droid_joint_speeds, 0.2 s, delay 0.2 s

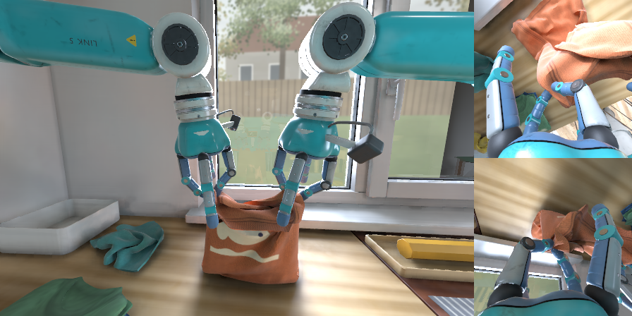R joints 83 45 -65 111 81 -88 23, 444 -98 213, 20 9 -98, 47 86 18, 0, tips 0 -7 120, 76 0 121, 0 5 118, -75 0 122. L joints 94 38 -76 103 -93 78 2, 455 44 212, 19 -12 -98, 12 -98 14, 0, tips 0 6 119, 76 0 122, 0 -8 121, -75 0 122. Torso joints 401. Base. Head 0 8. Camera 170 0 313, 99 0 -14, 0 -100 0

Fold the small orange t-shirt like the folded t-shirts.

[-0.13, 0.00, -0.04, 0.20, -0.07, 0.06, 0.17, 1.00, 0.000, 0.000, 0.000, 0.000, 0.000, 0.000, 0.000, 0.000, 0.000, 0.000, 0.000, 0.000, -0.11, 0.01, -0.06, 0.22, -0.08, -0.06, 0.15, 1.00, 0.000, 0.000, 0.000, 0.000, 0.000, 0.000, 0.000, 0.000, 0.000, 0.000, 0.000, 0.000, 0.000, 0.000, 0.000, 0.00, 0.00, 0.00]
